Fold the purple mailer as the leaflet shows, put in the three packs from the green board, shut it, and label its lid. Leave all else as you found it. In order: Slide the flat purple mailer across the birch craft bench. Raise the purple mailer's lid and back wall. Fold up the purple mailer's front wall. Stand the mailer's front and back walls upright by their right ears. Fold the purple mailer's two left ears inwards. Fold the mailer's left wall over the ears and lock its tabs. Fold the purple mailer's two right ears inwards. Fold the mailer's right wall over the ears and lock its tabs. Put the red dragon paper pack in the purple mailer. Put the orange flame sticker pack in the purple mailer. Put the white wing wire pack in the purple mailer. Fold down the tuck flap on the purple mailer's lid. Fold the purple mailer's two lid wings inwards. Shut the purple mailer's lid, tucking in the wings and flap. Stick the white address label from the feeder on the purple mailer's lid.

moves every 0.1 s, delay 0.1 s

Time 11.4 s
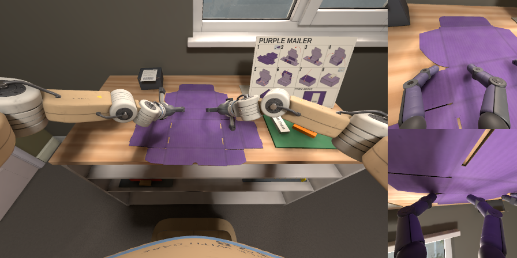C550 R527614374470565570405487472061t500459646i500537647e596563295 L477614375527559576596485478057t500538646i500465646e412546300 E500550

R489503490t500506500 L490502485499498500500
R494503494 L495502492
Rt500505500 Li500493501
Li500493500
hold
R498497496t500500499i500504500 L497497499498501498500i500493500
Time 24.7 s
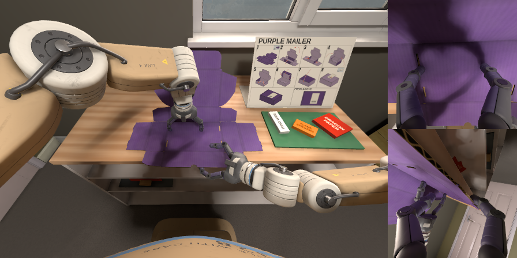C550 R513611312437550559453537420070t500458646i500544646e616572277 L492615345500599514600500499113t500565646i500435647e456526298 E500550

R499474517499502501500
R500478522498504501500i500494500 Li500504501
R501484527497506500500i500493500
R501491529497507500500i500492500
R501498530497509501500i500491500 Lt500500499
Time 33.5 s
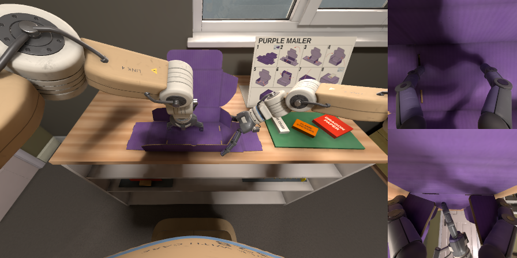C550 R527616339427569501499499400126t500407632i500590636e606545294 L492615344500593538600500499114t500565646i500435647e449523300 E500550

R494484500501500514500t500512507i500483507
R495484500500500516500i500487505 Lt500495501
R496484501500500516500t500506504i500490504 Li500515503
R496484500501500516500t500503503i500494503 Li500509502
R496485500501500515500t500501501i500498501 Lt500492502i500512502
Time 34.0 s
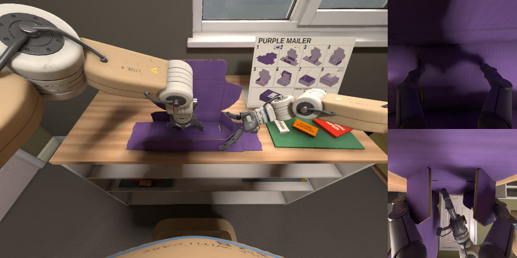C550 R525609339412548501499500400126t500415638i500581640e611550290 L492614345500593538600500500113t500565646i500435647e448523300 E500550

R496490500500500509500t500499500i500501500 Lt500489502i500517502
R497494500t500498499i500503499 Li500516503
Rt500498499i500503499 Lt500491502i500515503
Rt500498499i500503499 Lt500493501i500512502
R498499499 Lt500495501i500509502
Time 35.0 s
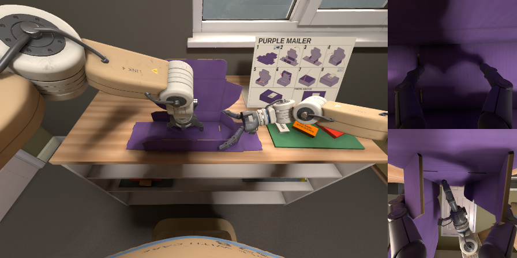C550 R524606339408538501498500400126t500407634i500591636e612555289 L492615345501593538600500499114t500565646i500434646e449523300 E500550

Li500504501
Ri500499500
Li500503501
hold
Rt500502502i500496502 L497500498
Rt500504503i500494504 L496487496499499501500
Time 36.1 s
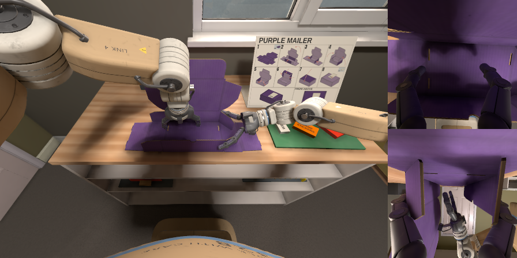C550 R524607338407538501499500400126t500412637i500585639e613555287 L488605341498595531599498512112t500565647i500436647e445516298 E500550

L484479494491484498500
Rt500499500i500501500 L484480494491484497500e497488496
L484482495491484496500e497488496
L483484496491484496500e493491497
L483488496491485495500e491496500
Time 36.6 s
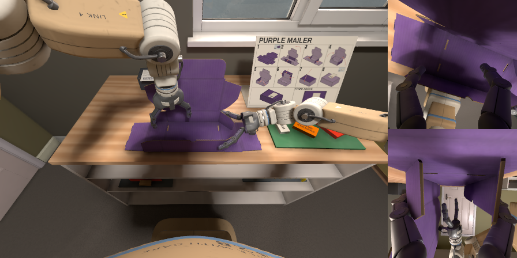C550 R524607338407538501499500400126t500411637i500587639e613555287 L480594339496599513591498542113t500565647i500436647e442510296 E500550

Ri500501500 L483491497492485494500e487500502
L482493498492485493500e484503503
L482496498492485493500e482505503
Rt500500499i500499500 L481497499492485492500e481503502
L482498499493485492500e479503501
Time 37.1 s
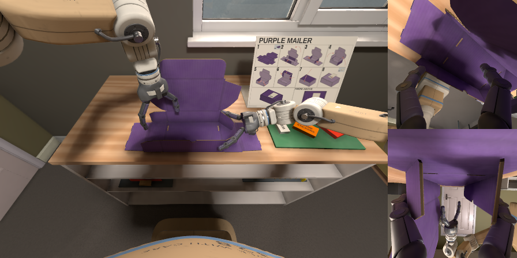C550 R524607338407538501499500400126t500410637i500588638e613555287 L473590338505600500577497563113t500565647i500436647e433509297 E500550

L481498498493485492500
L482499498493486492500
L482500499493486491500
L482501499493485491500
Rt500500501 L482502499494486491500
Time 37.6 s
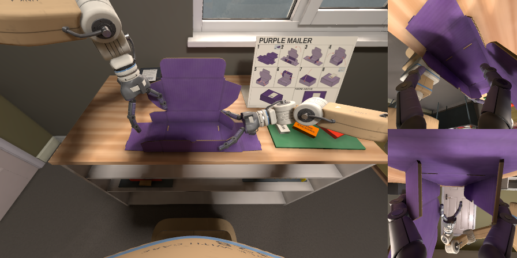C550 R524607338407538501499500400126t500410636i500588638e613555287 L463590337523597489554496584113t500565647i500436647e419512297 E500550

L483504499494486490500
L483507499495486489500
L483509499496486489500
L484511499496486488500
L485513500496486488500
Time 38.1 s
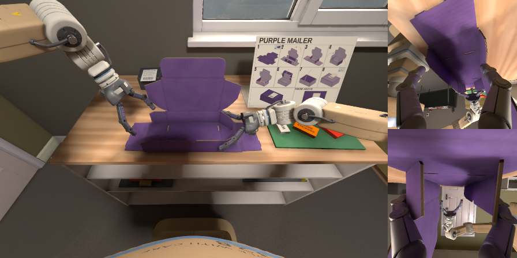C550 R524607338407538501499500400126t500410636i500588638e613555287 L455593338544589488530498595113t500565647i500436647e402520294 E500550

L484515500497486488500
L485515500498487488500
L485515500498487488500
L489511500499490491500
hold
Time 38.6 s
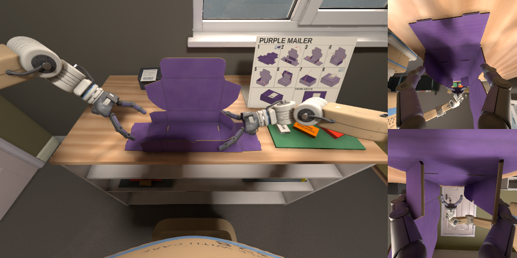C550 R524607338407538501499500400126t500410636i500588638e614555287 L448600339564577497505500600113t500565647i500436647e386533287 E500550

L500499499500499499500
hold
hold
hold
Lt500506498i500493498
Lt500518493i500481494
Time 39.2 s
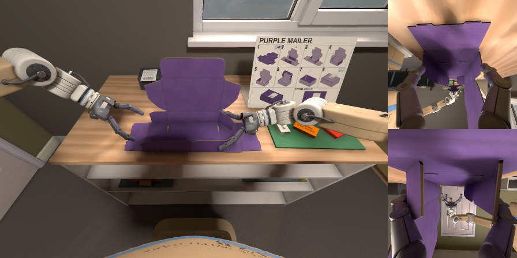C550 R524607338407538501499500400126t500410636i500588638e614555287 L446602339567574500501500600113t500565646i500436647e384536285 E500550

Lt500527487i500469487
Lt500530482i500469484
Lt500519487
Lt500509492i500490492
Li500497497
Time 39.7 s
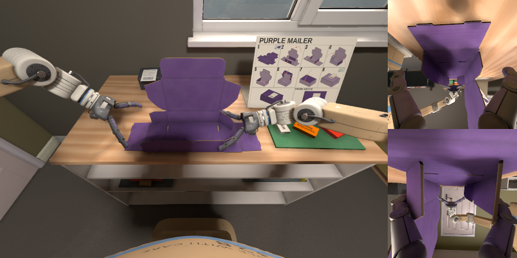C550 R524607338407538501499500400126t500410636i500588638e614555287 L446602339567574500501500600126t500601628i500400631e384536285 E500550

hold
L501500498
L507510498
L513521498
L519526498500499500500
L522523497
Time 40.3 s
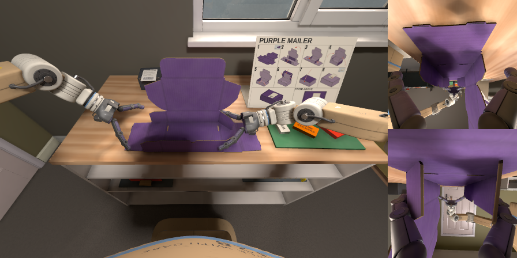C550 R524607338407538501499500400126t500410636i500588638e614555287 L449607339567574499501500600126t500602626i500398629e385539286 E500550

L523516497
L522508498t500495504i500506503
L516501499
L509498499t500495504i500506503
Lt500496503i500505504
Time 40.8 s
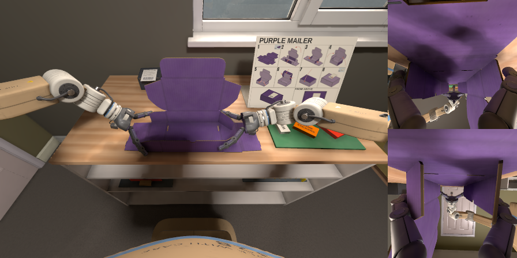C550 R524607338407538501499500400126t500410636i500588638e613555287 L460614338567575500500500600126t500598629i500404632e389544289 E500550

L501497499i500504503
L500496498t500495503i500507504
L499496498t500496503i500505503
L499497499t500495504i500505502
L499497499i500505502
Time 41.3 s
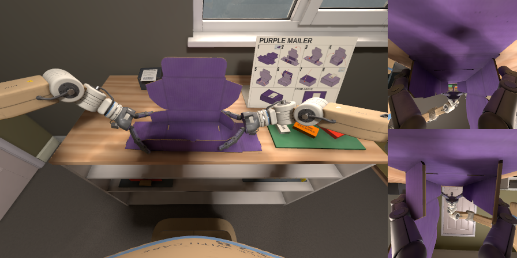C550 R524607338407538502498500400126t500410636i500588638e614555287 L460614338567574500499500600126t500593633i500411637e389544289 E500550

L499497499t500496503i500505502
L498496499i500503502
L498496499i500502502
Lt500498502i500502502
L499497498t500498502i500503502
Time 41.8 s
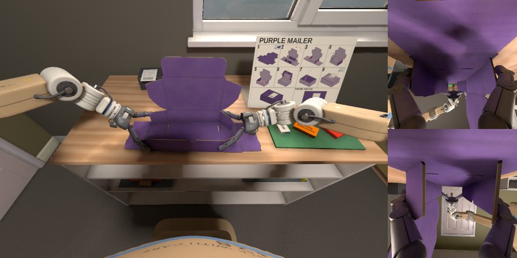C550 R524607338407538501498500400126t500410636i500588638e614555287 L459613339567574500500500600126t500589636i500416640e388543289 E500550

L498497498t500497502i500503502
L498497499t500496502i500504502
L498497499t500496502i500504502
L499497499
L499497499
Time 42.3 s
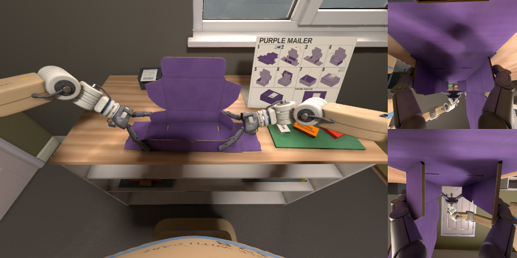C550 R524607338407538501499500400126t500410636i500588638e613555287 L458612338567574500500500600126t500584639i500420642e388543289 E500550

Lt500499501i500502501
L499498498t500499501i500502501
L500498498t500498501i500503501
Lt500497502i500503502
L500498499t500490506i500511506
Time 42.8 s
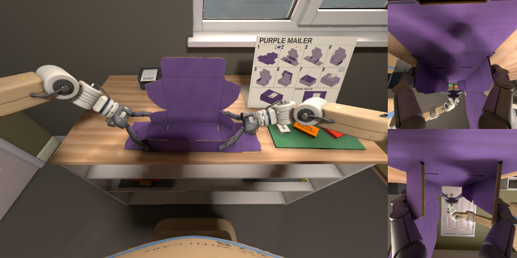C550 R524607338407538501499500400126t500410636i500588638e614555287 L458611338567574500500500600126t500583640i500422643e388543288 E500550

Lt500490506
Li500509504
Lt500495502i500507502
Lt500495502i500508503
L501498499t500494502i500510503
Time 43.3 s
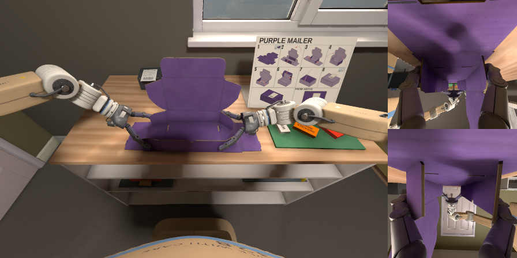C550 R524607338407538501499500400126t500410636i500588638e614555287 L458611339567574500500500600125t500573646i500431648e388542288 E500550

L502498499t500493502i500512502
Lt500493502i500511501
L503499498t500492502i500511501
L503499498t500491501i500510500
L504499499t500490500i500511500
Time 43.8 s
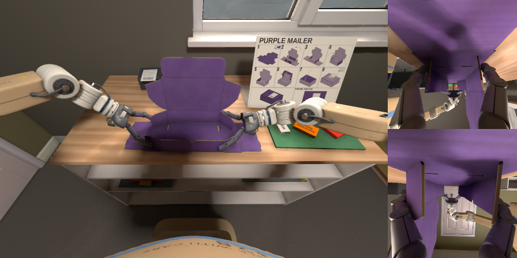C550 R524607338407538501499500400126t500410636i500588638e614555287 L458611339567574500500500600106t500565649i500442650e388542289 E500550

L504499499t500490500i500513500
Lt500490500i500514499
Lt500490499i500513498
Lt500489498i500512497
Lt500489497i500510497
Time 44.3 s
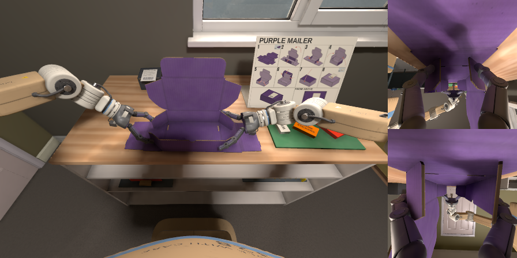C550 R524607338407538501499500400126t500410636i500588638e614555287 L460611338567574500500500600078t500552648i500457649e388543289 E500550

Lt500492498i500505498
L501499499t500498500i500501500
L503499499t500505501i500497501
L507499498t500501501i500501501
L514498498t500502501i500500501
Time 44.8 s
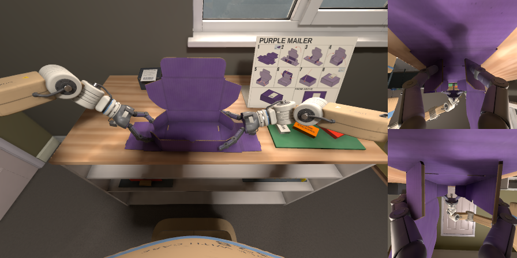C550 R524607338407538501499500400126t500410636i500588638e614555287 L460611339567574500500500600066t500545647i500462647e389543289 E500550

L520498499t500502501i500498501
L523498499t500505501i500495501
Ri500499501 L523498499t500509500i500490500
L523498498t500518499i500476498
L521498498t500522497i500474497
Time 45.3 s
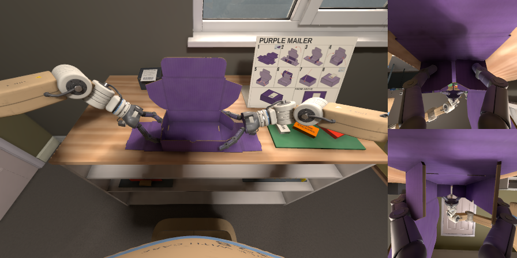C550 R524607338407538501499500400126t500410636i500588637e614555287 L469611339567575500500500600075t500551648i500459648e393544292 E500550

L519498499t500521496i500476496
L517498499t500517495i500483496
L518497499t500512495i500488496
R497498499 L515496499t500496499i500497499
Rt500505503i500490506 L510497499t500484501i500512502
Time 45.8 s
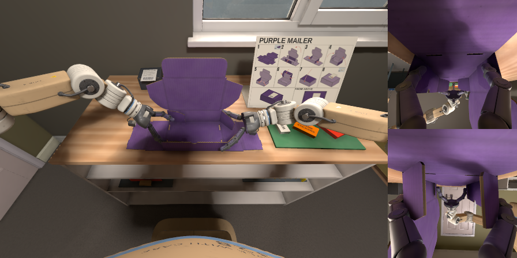C550 R525607338407538501499500400126t500407634i500593635e614555287 L478611338566575500500501600114t500568646i500438647e398545295 E500550

Rt500507504i500486508 Lt500473501i500530501
Lt500465498i500547496
Lt500473497i500541493
Rt500503502 L499499498t500493499i500514497
Ri500497502 Lt500511502i500487503
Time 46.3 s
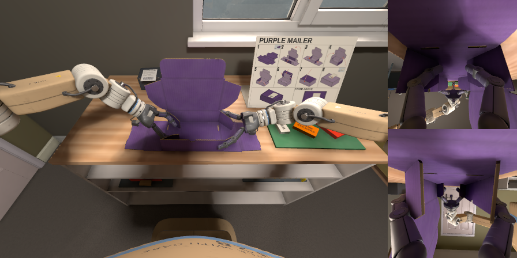C550 R524607338407537501499500400126t500412637i500583640e613555287 L480610339567574500500500600033t500530645i500480645e399545295 E500550

Rt500502501i500499501 Lt500521501i500466503
Rt500501500i500499500 Lt500505500i500478502
Ri500500499 L498499499t500512499i500473498
Rt500499500 L497499499t500511499i500478497
Ri500501500 L496499499t500513499i500480497
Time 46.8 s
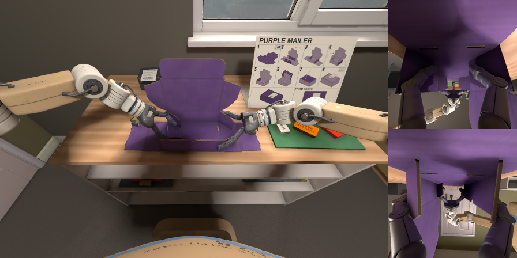C550 R524607338407538501499500400126t500413637i500584640e613555287 L480611338567574500500500600068t500542646i500458647e399545295 E500550

L492498499t500508499i500487498
L484497499i500493499
L476496498t500499500i500498500
L472496498t500489501i500516502
L469495499t500477499i500535500
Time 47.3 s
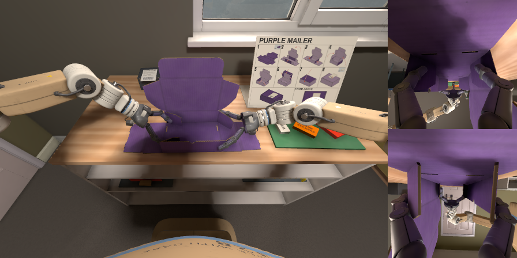C550 R524607338407538501499500400126t500411637i500587638e613555287 L474610338567574500500500600097t500554645i500440645e395544293 E500550

Ri500499501 L468495499500500502500t500466495i500551492
L464493499500500506500t500470493i500547487
L459491499500500512500t500519502i500479502
L467491499500500512500
L484494499
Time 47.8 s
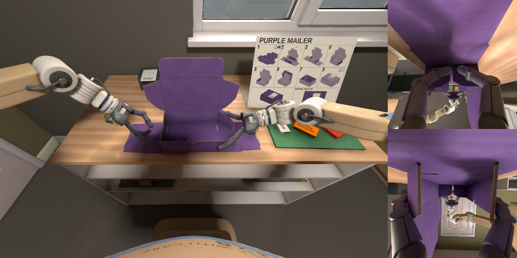C550 R524607338407538501499500400126t500411637i500588638e613555287 L455608338560580500500500600018t500523643i500487641e388539289 E500550

hold
hold
L490497499500500504500
L481496498500500508500
L477496498500500511500
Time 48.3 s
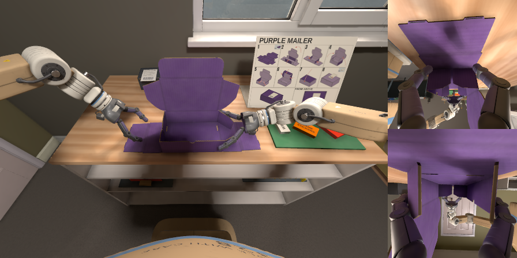C550 R524607338407538501499500400126t500411637i500588638e613555287 L449606339554584500500500600082t500550646i500451647e388535289 E500550

L477497498500501512500
L475500498500501514500
L473504499500500517500
L475507499500500518500
L478508499500500517500
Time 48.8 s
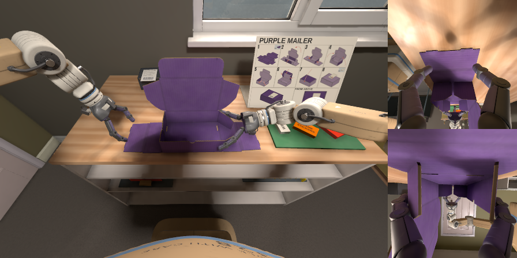C550 R524607338407538501499500400126t500411637i500588638e613555287 L436607338533594500500500600082t500550646i500451647e390529289 E500550

L486504498500500511500e513492506
L495500498500500505500
hold
hold
Rt500503502i500494503 L501508497500499500500
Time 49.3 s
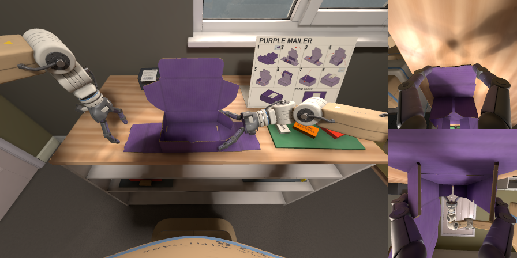C550 R524607338407538501499500400126t500411637i500588638e613555287 L429610338517599500500500600082t500550646i500451647e393526291 E500550

R501498498t500504502i500492504 L502515494
Rt500505503i500491504 L503515494500498500500
Rt500505503 L505509496
R500498499t500505503i500493504 L508504498
Rt500506503i500492504 L510503498
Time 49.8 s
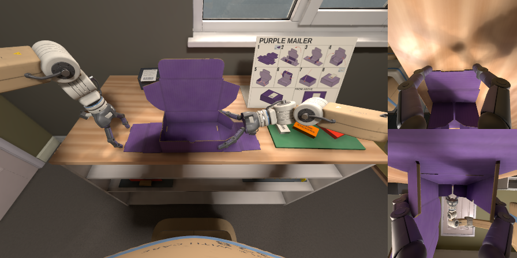C550 R524607338407538501499500400126t500413638i500583640e614555287 L430615337517599500498500600082t500550646i500451646e393529292 E500550

Rt500507504i500490505
Rt500508504i500488505 L505502499501500499500
Rt500509504i500487505 L503498499t500499500
Rt500510505i500486506 L503493499
Rt500511505i500486506 L504487499501499496500
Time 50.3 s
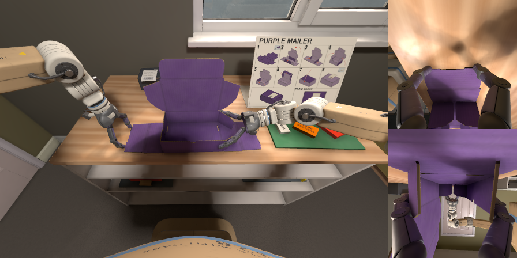C550 R525607338407538501499500400126t500414638i500582641e614555287 L432615337517599500499500600084t500550646i500450646e394529292 E500550

Ri500484507 L506483499501499493500i500501500
Rt500512506i500483507 L508481499501500490500
Rt500513506i500482507 L510480500500499487500i500502501
R496499498500500500500i500480507 L512482500500499484500i500502501
L514483500501499482500i500503501
